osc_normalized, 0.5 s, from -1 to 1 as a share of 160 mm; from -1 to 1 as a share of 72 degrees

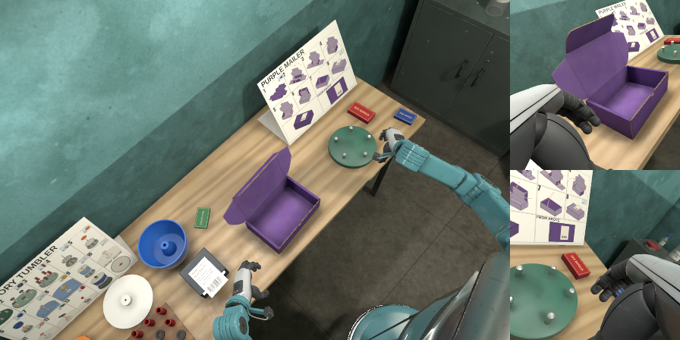R 554 -366 962, 22 4 -97, 54 -84 8, 70, tips 15 5 125, 21 89 125, 4 89 125. L 539 233 973, -15 -43 -89, -91 40 -4, 62, tips 15 -8 124, 21 -85 126, 4 -85 126. Base. Camera 327 288 2067, 39 -24 -89, -69 -71 -11

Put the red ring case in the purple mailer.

[-0.120, -0.584, -0.267, 0.003, 0.120, -0.267, -0.65, 0.000, -0.029, 0.000, 0.001, 0.028, 0.000, -0.001, 0.029, 0.000, -0.089, 0.182, 0.032, -0.015, 0.029, -0.008, -0.28, 0.000, 0.000, 0.000, 0.000, 0.000, 0.000, 0.000, 0.000, 0.000, 0.000, 0.000, 0.000]
